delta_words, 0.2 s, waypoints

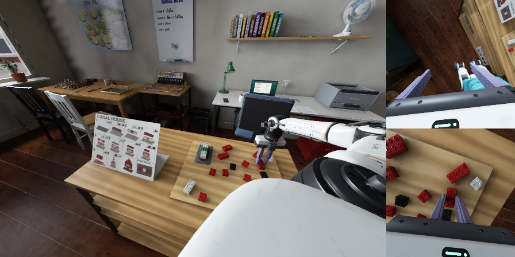R 387 556 510, 0 100 0, 99 0 -10, 29. L -386 105 -96, 0 100 0, 65 0 76, 128. Base. Head -49 33. Camera 599, 0 55 84, 100 0 0

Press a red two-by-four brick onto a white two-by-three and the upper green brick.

R down 2 close 29 L right 0 B500500500 E501500
